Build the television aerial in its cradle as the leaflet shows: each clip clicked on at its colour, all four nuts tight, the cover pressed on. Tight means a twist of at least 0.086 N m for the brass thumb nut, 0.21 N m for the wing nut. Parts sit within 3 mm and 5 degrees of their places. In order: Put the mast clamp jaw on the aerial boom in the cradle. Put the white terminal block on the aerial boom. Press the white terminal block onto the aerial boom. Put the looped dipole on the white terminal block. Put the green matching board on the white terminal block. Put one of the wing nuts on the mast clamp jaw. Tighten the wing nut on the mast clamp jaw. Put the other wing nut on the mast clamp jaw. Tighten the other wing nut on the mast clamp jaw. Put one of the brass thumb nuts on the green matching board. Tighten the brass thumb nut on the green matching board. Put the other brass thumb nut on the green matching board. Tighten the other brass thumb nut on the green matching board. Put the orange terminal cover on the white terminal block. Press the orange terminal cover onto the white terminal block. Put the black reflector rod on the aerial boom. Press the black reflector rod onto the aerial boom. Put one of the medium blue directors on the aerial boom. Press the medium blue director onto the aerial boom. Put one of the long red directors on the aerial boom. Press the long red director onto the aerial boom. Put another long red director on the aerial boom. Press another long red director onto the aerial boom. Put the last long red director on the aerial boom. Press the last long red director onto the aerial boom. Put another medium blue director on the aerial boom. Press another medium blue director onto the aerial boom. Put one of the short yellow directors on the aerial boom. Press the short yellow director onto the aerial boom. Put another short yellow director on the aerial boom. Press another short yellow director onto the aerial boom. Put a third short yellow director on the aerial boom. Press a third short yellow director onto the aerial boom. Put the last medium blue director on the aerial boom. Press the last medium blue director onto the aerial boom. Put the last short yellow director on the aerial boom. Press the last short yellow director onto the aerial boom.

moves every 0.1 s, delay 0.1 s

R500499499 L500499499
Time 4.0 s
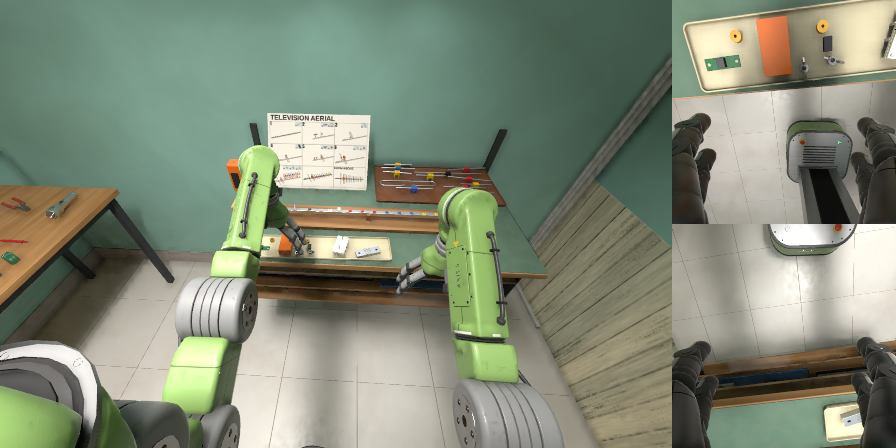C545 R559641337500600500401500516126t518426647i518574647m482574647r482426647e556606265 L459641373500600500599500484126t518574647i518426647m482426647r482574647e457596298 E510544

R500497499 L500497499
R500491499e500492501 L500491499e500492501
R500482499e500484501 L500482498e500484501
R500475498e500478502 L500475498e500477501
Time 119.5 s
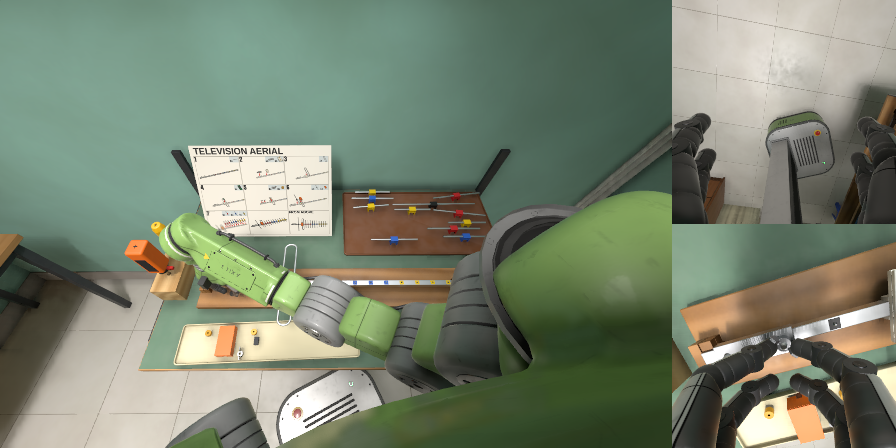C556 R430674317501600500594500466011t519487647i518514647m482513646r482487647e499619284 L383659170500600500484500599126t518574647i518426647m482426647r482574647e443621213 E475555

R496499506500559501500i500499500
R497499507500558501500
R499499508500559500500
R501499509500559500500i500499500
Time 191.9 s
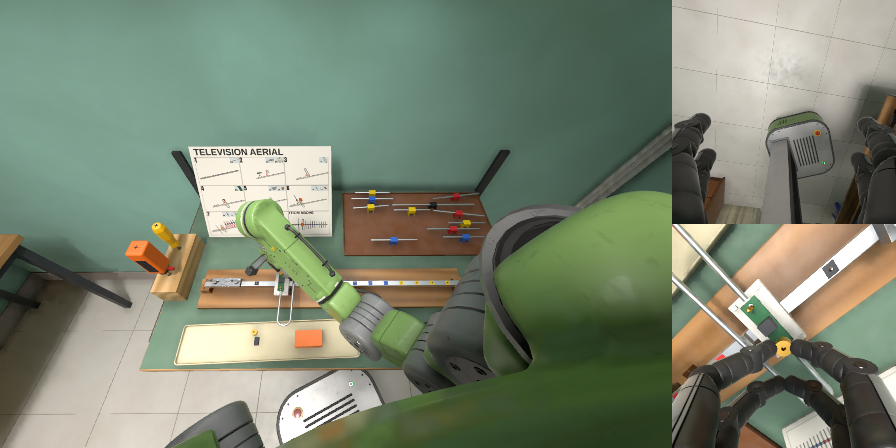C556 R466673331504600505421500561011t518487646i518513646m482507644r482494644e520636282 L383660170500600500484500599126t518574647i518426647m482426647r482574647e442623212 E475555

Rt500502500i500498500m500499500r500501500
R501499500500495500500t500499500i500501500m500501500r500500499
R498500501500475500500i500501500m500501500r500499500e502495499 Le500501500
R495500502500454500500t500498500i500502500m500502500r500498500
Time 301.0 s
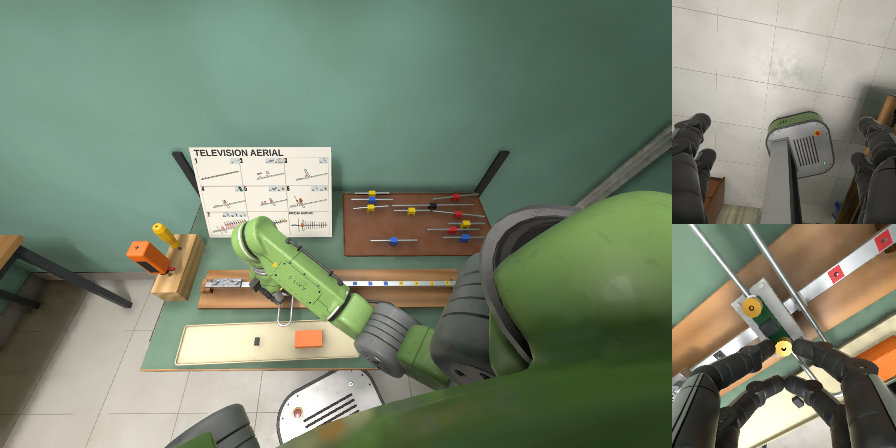C556 R462674312498600494592500461015t518484647i518515647m482508644r482492644e527627274 L383660170500600500484500599126t518574647i518426647m482426647r482574647e442625212 E475555

R510499499500441500500t500497500m500503500r500497500
R509499501500440500500i500502499m500505500r500494500
R509500502500439500500m500506501r500493501
R507500502500452500500i500502500m500506502r500493502
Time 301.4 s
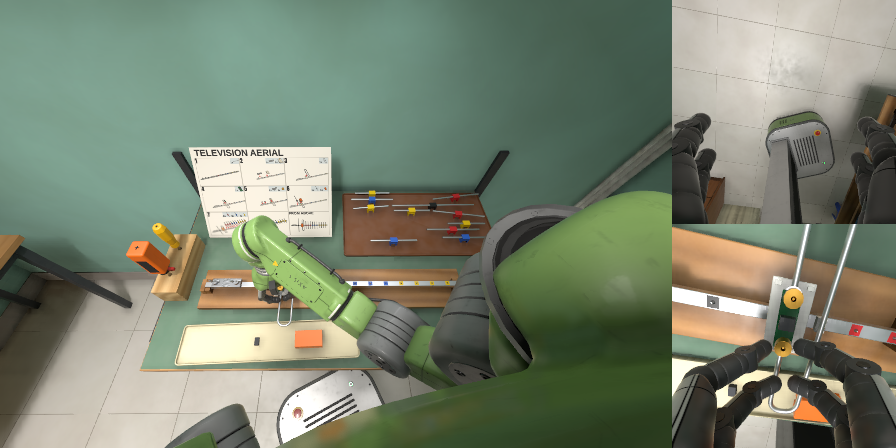C556 R466674312503600494589500545019t518482647i518517646m482513644r482487645e528621274 L383660170500600500484500599126t518574647i518426647m482426647r482574647e442625212 E475555

R504499501500476500500m500505502
R502499500r500497501
hold
Rm500501500
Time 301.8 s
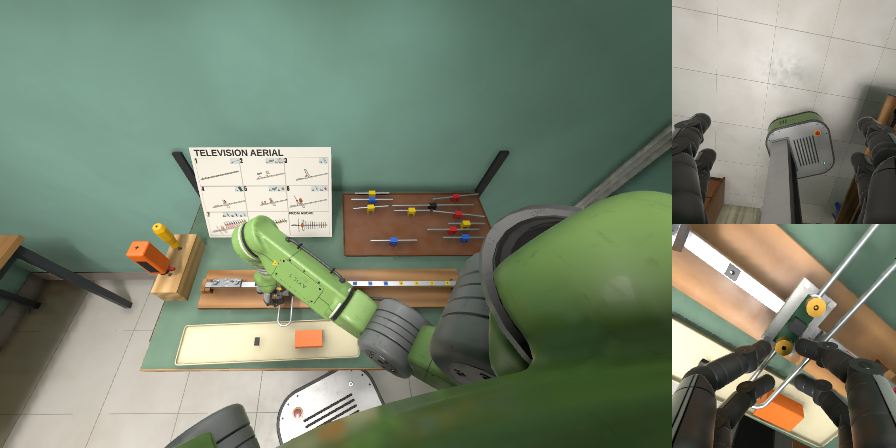C556 R467674313504600495578500563020t518482647i518518646m482517646r482483646e528620273 L383660170500600500484500599126t518574647i518426647m482426647r482574647e442625212 E475555

Rt500506499i500495500m500496500r500504500
R501500500
Rt500505500i500495500m500496500
R502500500t500502499i500497499m500497499r500502499
Rt500505498i500492497m500493497r500506497
Rt500508496i500488494m500489495r500511495
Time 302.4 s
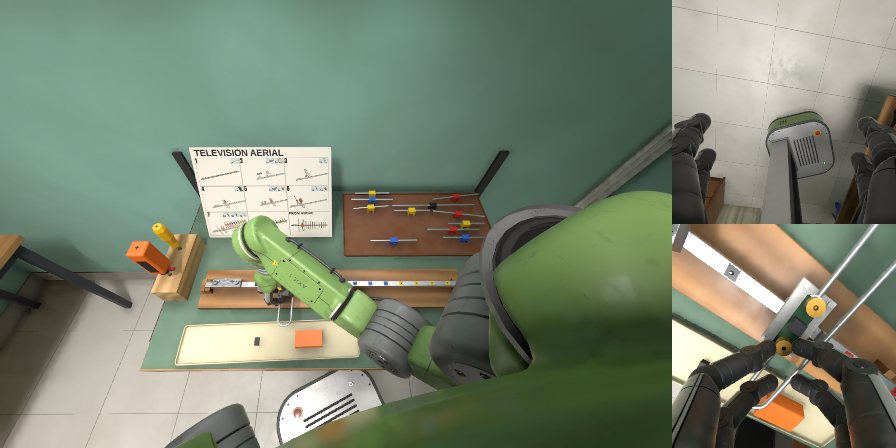C556 R467674313504600495578500563013t518486647i518515647m482513646r482486646e528620274 L383660170500600500484500599126t518574647i518426647m482426647r482574647e442625212 E475555

R499500499500514500500t500509496i500488495
R496500498500537500500m500493498r500507498
R494499497500554500500
R493499499501559500500
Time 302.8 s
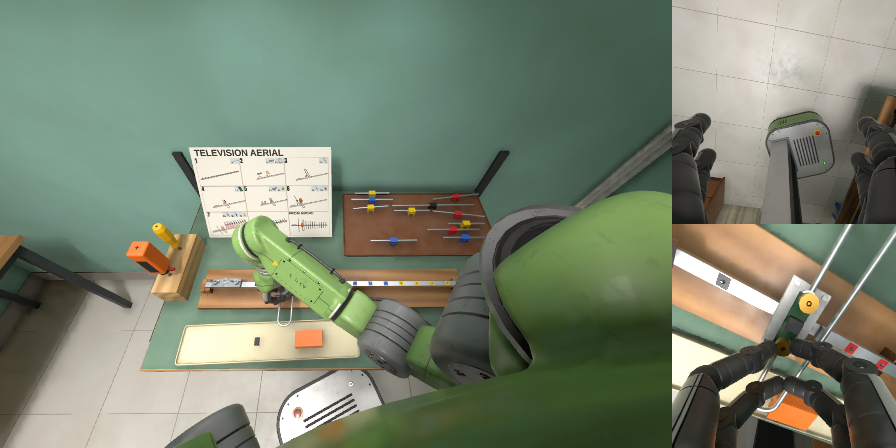C556 R465674312502600494595500532010t518487646i518513646m482506643r482493643e527623274 L383660170500600500484500599126t518574647i518426647m482426647r482574647e442625212 E475555

R493500500500560500500
R493499502500561501500
R495499503500547501500
R499499502500523500500
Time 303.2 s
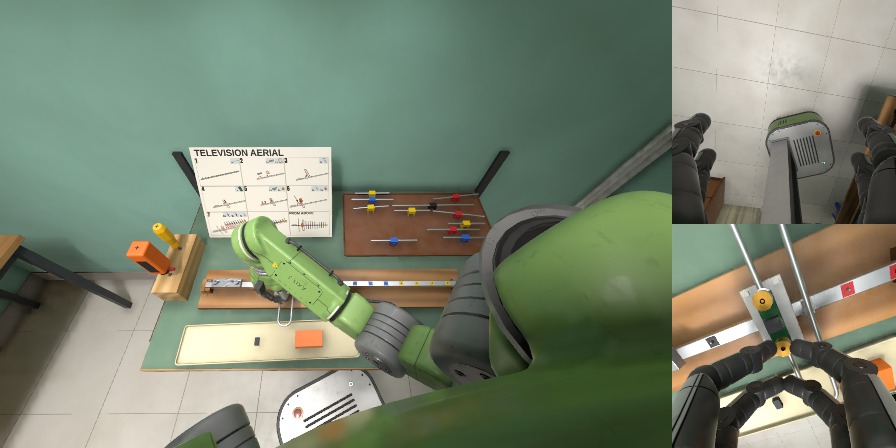C556 R462674312497600494586500449010t518487646i518513646m482506644r482493644e527628274 L383660170500600500484500599126t518574647i518426647m482426647r482574647e442625212 E475555

R501499500
R501500499500501500500
hold
R502499500
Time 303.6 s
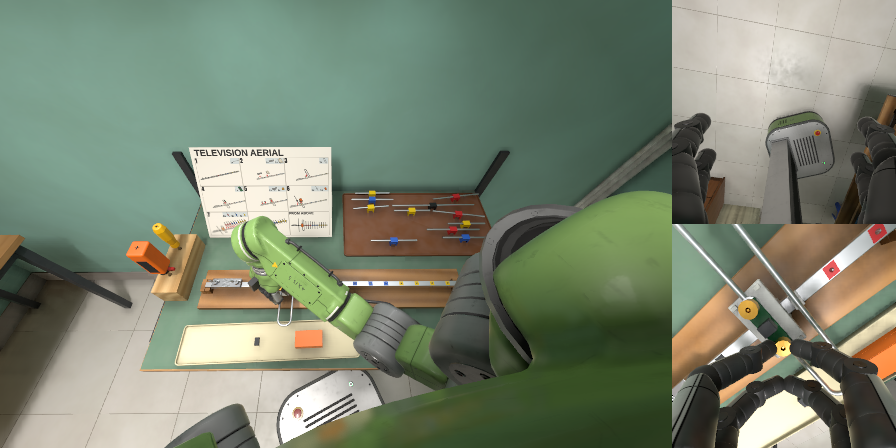C556 R461674312496600495579500439010t518487646i518513646m482506644r482493644e527628274 L383660170500600500484500599126t518574647i518426647m482426647r482574647e442625212 E475555

hold
Rt500507497i500492497m500497498r500504498
R502499500500499500500t500502499i500497499m500499499r500501499
R502499499500495500500t500499500i500501500m500501500r500499500
R505500498500475500500t500499500i500501500m500501500r500498500
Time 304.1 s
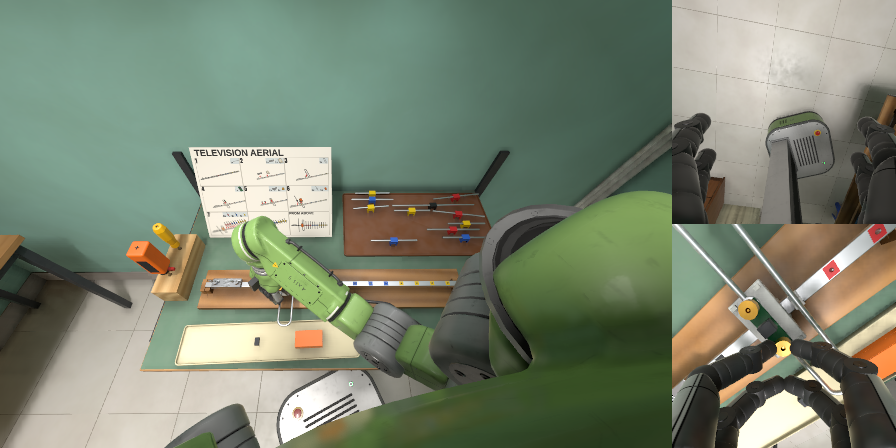C556 R462674313496600494580500440011t518486646i518513646m482506644r482493643e527628274 L383660170500600500484500599126t518574647i518426647m482426647r482574647e442625212 E475555

R508500497500454500500t500498500i500502500m500502500r500498500
R509500498500443500500t500498500i500502500m500503500r500497500
R509499499500440500500t500498500i500502500
R509499501500439500500i500501500
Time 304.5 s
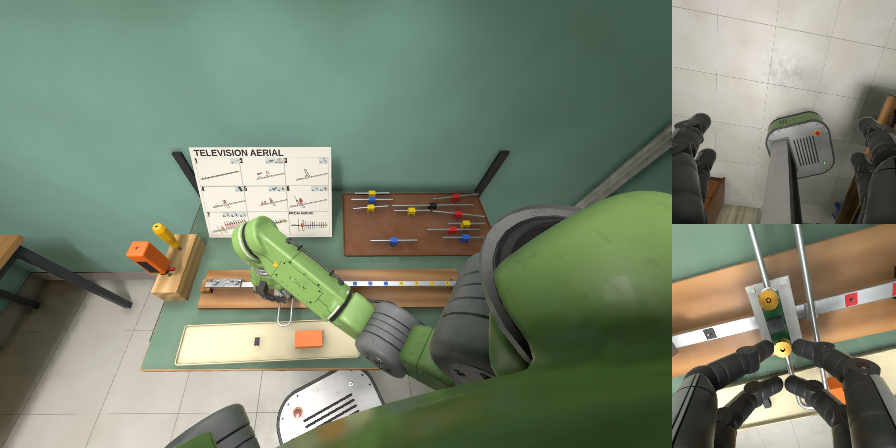C556 R464674312501600493600500502016t518483646i518516646m482509644r482490644e527624274 L383660170500600500484500599126t518574647i518426647m482426647r482574647e442625212 E475555

R509500502500444500500i500501500m500505501r500496501
R506500502500464500500i500501500m500507502r500495502
Rm500507502r500494502
R502500500500498500500i500501501m500505502
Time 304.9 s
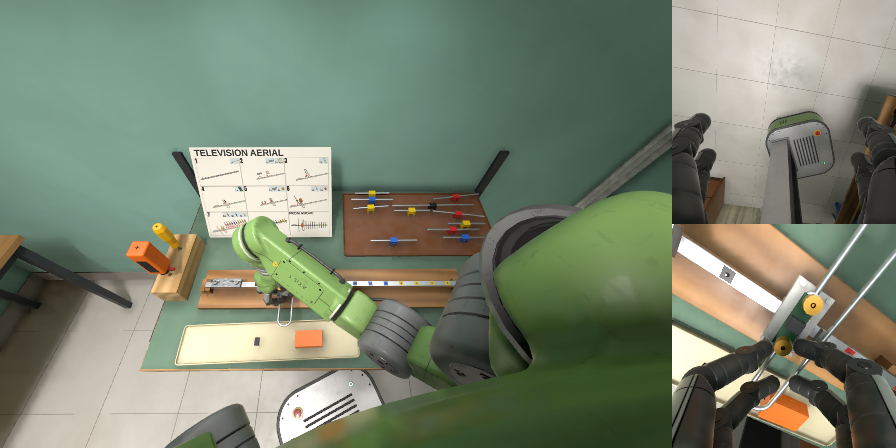C556 R467674313504600495578500562018t518483646i518517646m482514645r482486645e528621274 L383660170500600500484500599126t518574647i518426647m482426647r482574647e442625212 E475555

Rr500497501
R501499500t501502500i500498500m500499500r500501501
Rt501504501i500495500m500496501r500503501
Rm500496500
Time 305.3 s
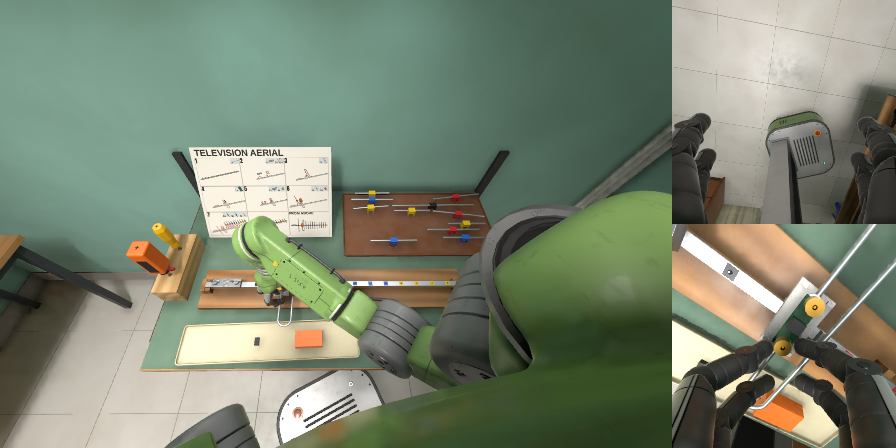C556 R467674313504600495578500563017t518484646i518517647m482517646r482483646e528621273 L383660170500600500484500599126t518574647i518426647m482426647r482574647e442625212 E475555

Rt500501500i500498500m500499500r500501500
Rt500503497i500494497m500495497r500505497
Rt500507497i500489495m500491496r500510496
R501500500500504500500t500508497i500488495m500490496r500511496
R498499498500525500500t500509497i500488495m500492497r500509497
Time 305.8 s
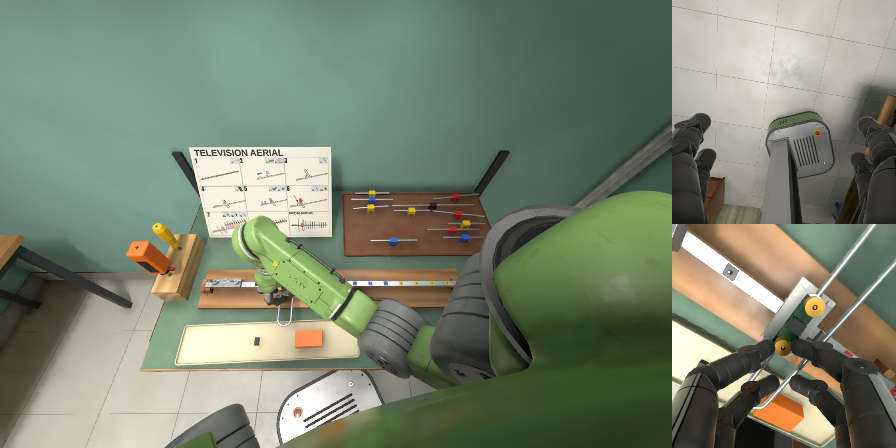C556 R467674313505600495578500562012t519485646i518513646m482509644r482491644e528621273 L383660170500600500484500599126t518574647i518426647m482426647r482574647e442625212 E475555

R495499497500547501500i500487495m500494498
R493499498500558501500
R492499499500560500500t500509497r500505498
R493499501500560500500
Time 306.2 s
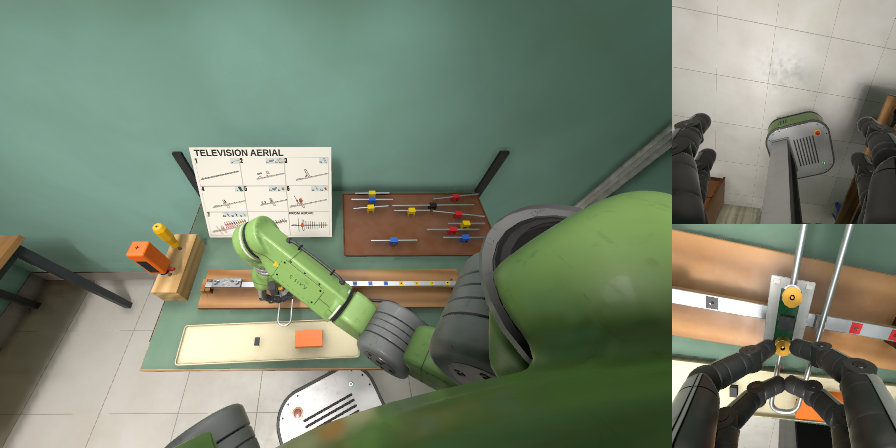C556 R464674312500600493600500500010t519486646i518513646m482506643r482494643e527625274 L383660170500600500484500599126t518574647i518426647m482426647r482574647e442625212 E475555

R494500503500556500500
R497500502500536500500
hold
hold
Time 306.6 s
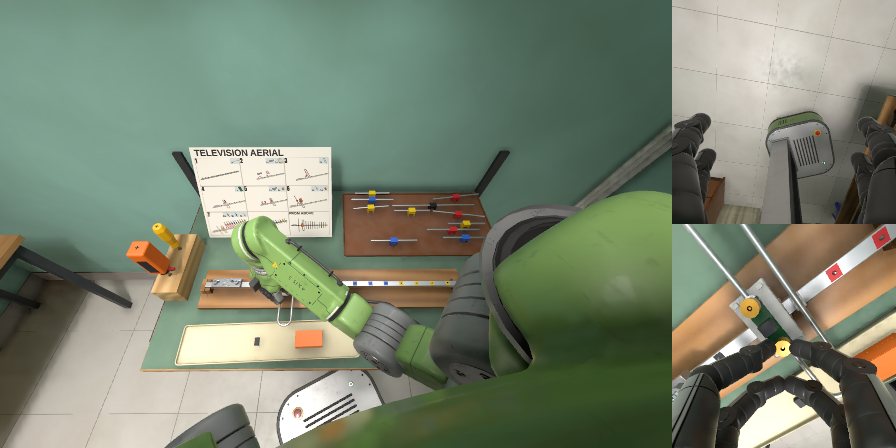C556 R462674312497600495580500440010t518486646i518512646m482506643r482494643e527629274 L383660170500600500484500599126t518574647i518426647m482426647r482574647e442625212 E475555

Rt500508497i500489496m500496499r500504499
Rt500506498i500492497m500497499r500503499
Rt500502499i500497499m500499499r500501499
R502499500500496500500t500499500i500501500m500500499r500500499
R504499499500475500500t500499500i500501500m500501500r500499500
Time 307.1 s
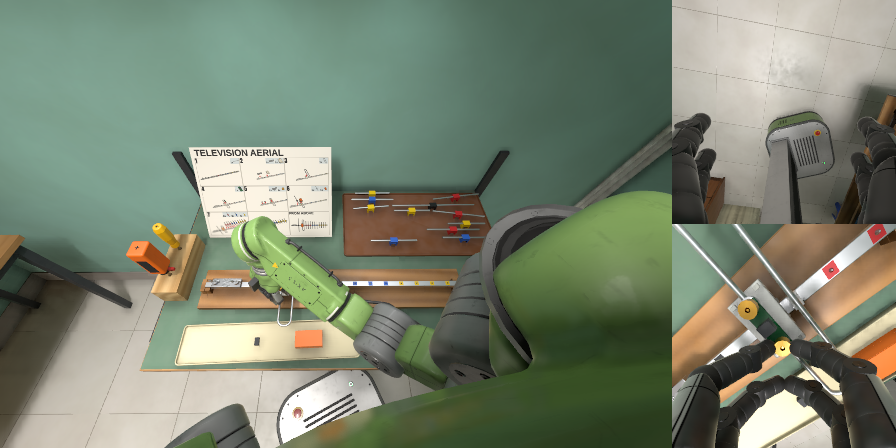C556 R462674312497600494581500442012t518485647i518514646m482507644r482493644e526629274 L383660170500600500484500599126t518574647i518426647m482426647r482574647e442625212 E475555

R507500497500454500500t500498500i500502500m500502500r500498500
R509500498500443500500t500498499i500502499m500503500r500497500
R510500499500440500500t500497500m500503500r500497500
R510499501500439500500t500499500i500502500m500505501r500495501
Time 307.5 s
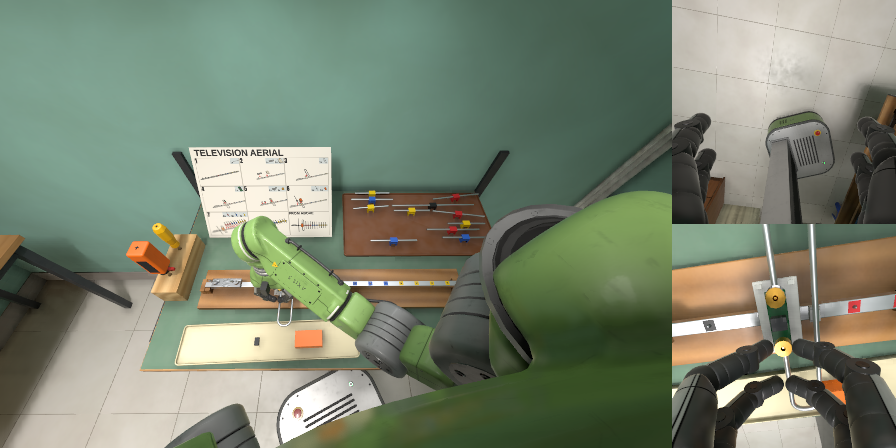C556 R465674312501600494599500513017t518483646i518516646m482510644r482491644e527624274 L383660170500600500484500599126t518574647i518426647m482426647r482574647e442625212 E475555

R509499502500443500500t500499500i500502501m500506502r500494502
R506499502500464500500m500506502r500494502e502490499
R503500501500486500500m500505502r500495502e501495499
hold
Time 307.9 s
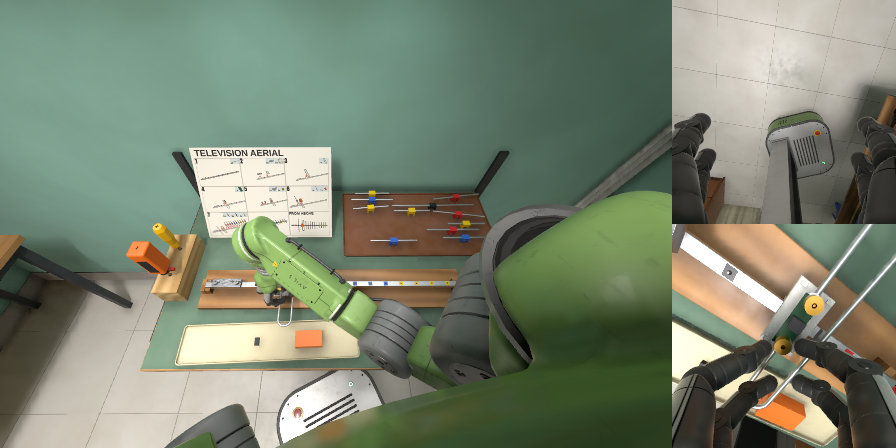C556 R467674313504600495578500563020t518482646i518518647m482516646r482484646e528621273 L383661170500600500484500599126t518574647i518426647m482426647r482574647e442625212 E475555

Rm500502501r500498501
Rt500502500i500497500m500498500r500501500
Rt500504500i500495500m500496500r500504500
hold
Rt500504500m500497500
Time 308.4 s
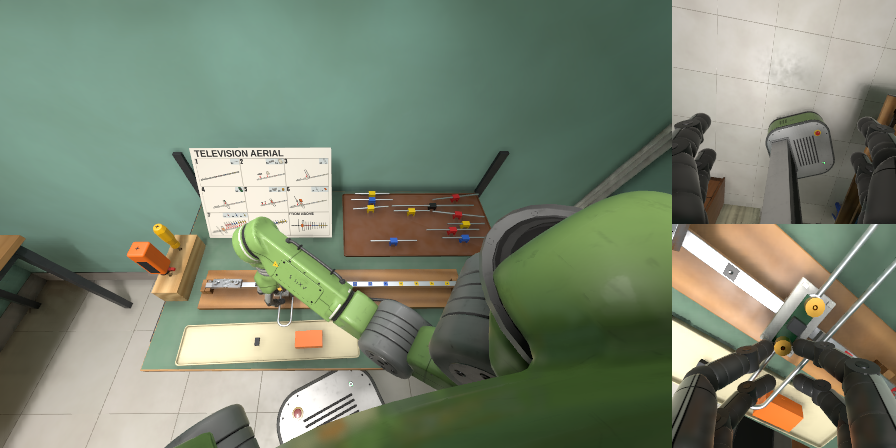C556 R467675313505600495578500563014t518485646i518514647m482514646r482486646e528621273 L383661170500600500484500599126t518574647i518426647m482426647r482574647e442625212 E475555

Rt500502499i500495498m500496499r500504499
R501500500500501500500t500506498i500490496m500492497r500508497
R500500499500505500500t500508496i500486494m500489495r500511495
R498500498500525501500i500487495
R495499497500546501500t500509497i500486495m500493498r500506498
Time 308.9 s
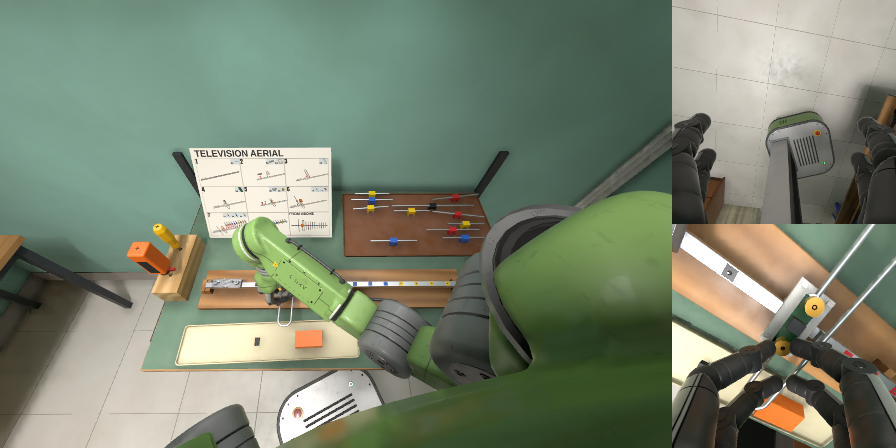C556 R467675312504600495582499557010t518486646i518513646m482507643r482493643e528622273 L383661170500600500484500599126t518574647i518426647m482426647r482574647e442625212 E475555

R493499498500558500500
R492499499500560500500i500487495
R492499502500560500500
R494500503500556501500t500507497i500488495m500496498r500504498
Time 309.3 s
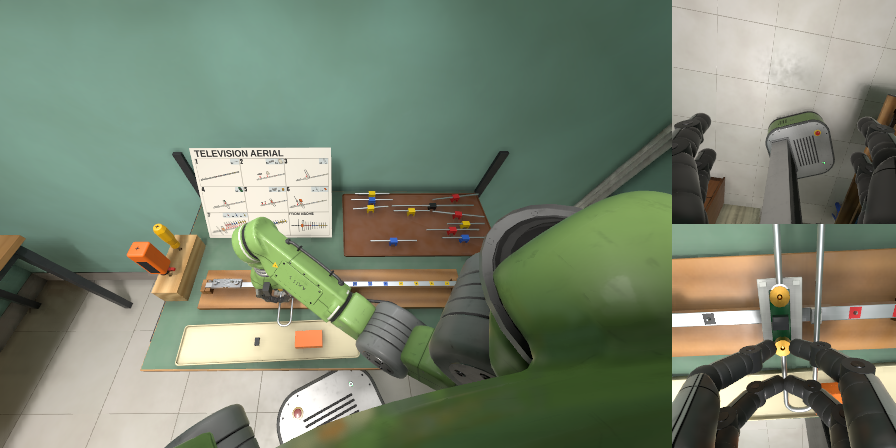C556 R463675312499600494598500478010t518486646i518512646m482506644r482493644e527627274 L383661170500600500484500599126t518574647i518426647m482426647r482574647e442625212 E475555

R497500502500536501500i500490496m500498499r500503499
R500500501500514500500t500506498i500491497m500499499r500502499
Rt500506498i500492497r500501499
R501499500m500499499
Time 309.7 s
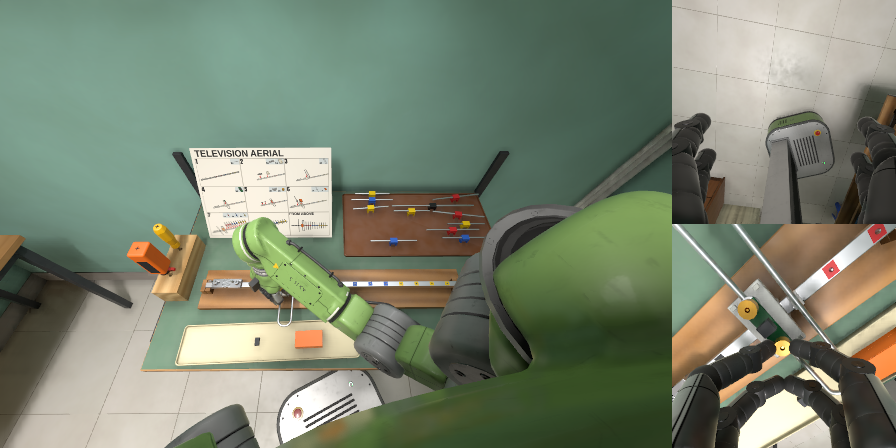C556 R462675312496600495579500439010t518486646i518512646m482506644r482493644e527629274 L383661170500600500484500599126t518574647i518426647m482426647r482574647e442625212 E475555

Rt500504499i500494498r500501500
R501500500500499500500t500501499i500498499m500499500r500501500
R502500500500495500500t500499500i500501500m500501500r500500501
R504500499500475500500t500499500i500501500r500499500
R507500497500454500500t500498500i500502500m500502500r500498500
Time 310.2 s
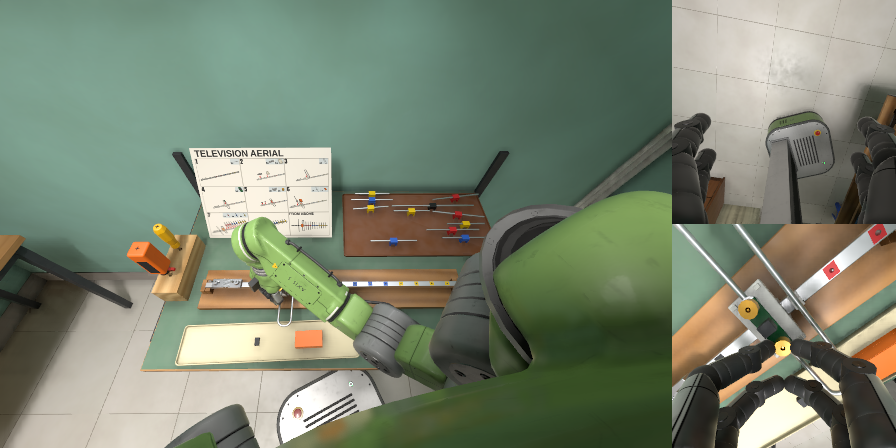C556 R462675312497600494584500445013t518485646i518514647m482507644r482492645e526628274 L383661170500600500484500599126t518574647i518426647m482426647r482574647e442625212 E475555

R509500498500443500500t500497500i500502500m500503500r500497500
R510499499500440500500t500497500i500503500m500504501r500497500
R510499501500440500500t500499500
R509500502500443500500m500505501r500495501
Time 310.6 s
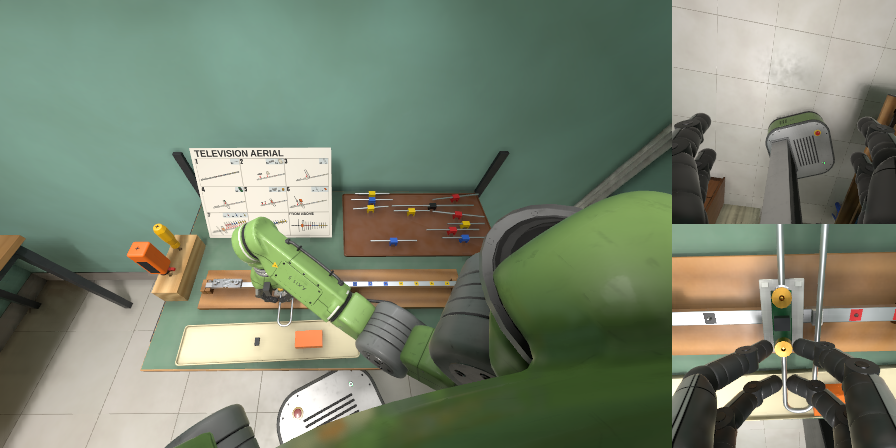C556 R465675312502600494597500524019t518482647i518517647m482510644r482490645e528623274 L383661170500600500484500599126t518574647i518426647m482426647r482574647e442625212 E475555

R506500502500463500500m500506502r500494502
Rr500494502
Rm500504501
hold
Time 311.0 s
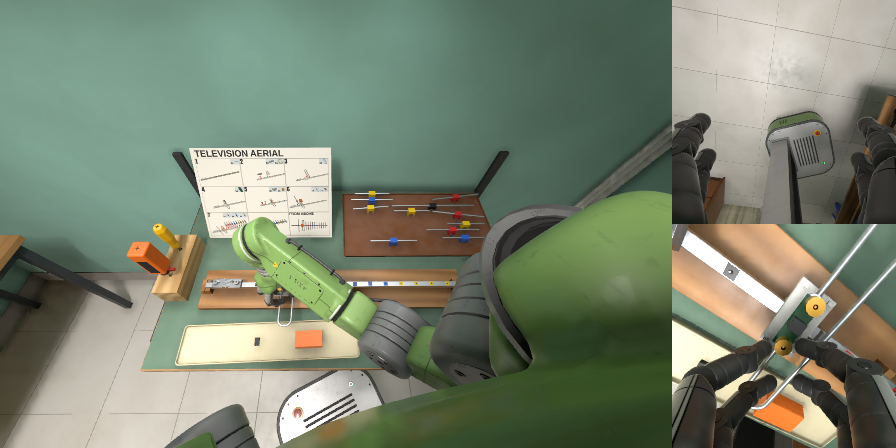C556 R467675313504600495578500563020t518482647i518518647m482516646r482483646e528621273 L383661170500600500484500599126t518574647i518426647m482426647r482574647e442625212 E475555

hold
Rr500499500
Rt501505500i500495499m500496500r500505500
Ri500495500r500505500
Rm500496500
Rt500502499i500496499m500497499r500503499
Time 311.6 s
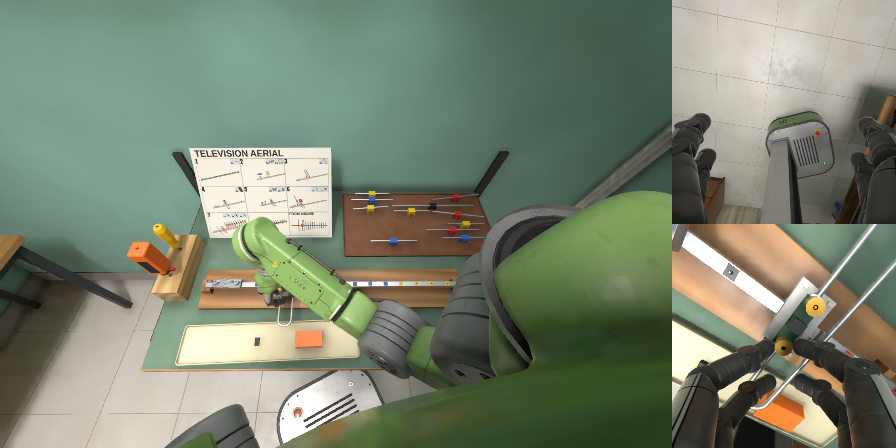C556 R467675312504600495578500562014t519485647i518515647m482515646r482486647e528621273 L383661170500600500484500599126t518574647i518426647m482426647r482574647e442625212 E475555

Rt500505497i500491496m500493497r500506497
Rt500508496i500487494m500490495r500510495
R499500499500513500500
R496499498500537501500t500509497i500487495m500493498r500507498
